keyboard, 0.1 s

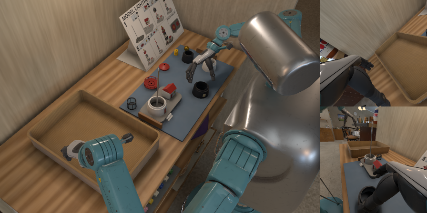R 227 879 904, 9 82 -57, -99 0 -16, 93, tips 16 -8 124, 21 100 125, 4 101 126. L -182 728 381, 0 100 0, 84 0 -54, 96, tips 15 12 123, 21 -106 124, 4 -106 125. Base. Camera 975, 3 77 64, 100 -4 0

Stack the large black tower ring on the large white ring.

R> d1 f3
